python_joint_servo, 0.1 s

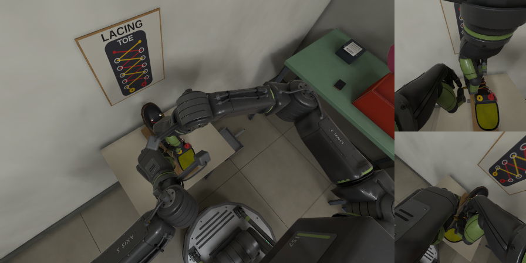R joints 93 12 -77 85 79 -90 65, 484 48 242, -35 7 -93, 93 17 -33, 0, tips 17 36 106, 19 52 108, 7 44 65, -10 41 58, -21 41 52. L joints 78 41 -71 128 40 -87 104, 484 71 244, 25 -40 -88, -95 -28 -15, 0, tips 18 -37 106, 19 -54 109, 6 -44 68, -10 -41 60, -21 -40 55. Torso joints 228. Base. Camera 314 154 800, 27 -34 -90, -62 -78 11
right.servo_j([1.625, 0.210, -1.352, 1.478, 1.378, -1.562, 1.138])
right.gripper.move(0.000)
right.move_thumb(0.017, 0.036, 0.106)
right.move_index(0.019, 0.052, 0.108)
right.move_middle(0.007, 0.044, 0.065)
right.move_ring(-0.010, 0.041, 0.058)
right.move_little(-0.021, 0.041, 0.052)
left.servo_j([1.359, 0.717, -1.238, 2.233, 0.696, -1.515, 1.811])
left.gripper.move(0.000)
left.move_thumb(0.018, -0.037, 0.106)
left.move_index(0.019, -0.054, 0.109)
left.move_middle(0.006, -0.044, 0.068)
left.move_ring(-0.010, -0.041, 0.060)
left.move_little(-0.021, -0.040, 0.055)
torso.move(0.228)
base.move(0.000, 0.000, 0.000)

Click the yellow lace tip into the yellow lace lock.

right.move_thumb(0.018, 0.040, 0.105)
right.move_index(0.020, 0.048, 0.105)
right.move_middle(0.007, 0.045, 0.064)
right.move_ring(-0.011, 0.043, 0.057)
left.gripper.move(0.006)
left.move_thumb(0.018, -0.033, 0.106)
left.move_index(0.018, -0.062, 0.108)
left.move_middle(0.006, -0.044, 0.070)
left.move_ring(-0.010, -0.041, 0.062)
left.move_little(-0.021, -0.039, 0.057)
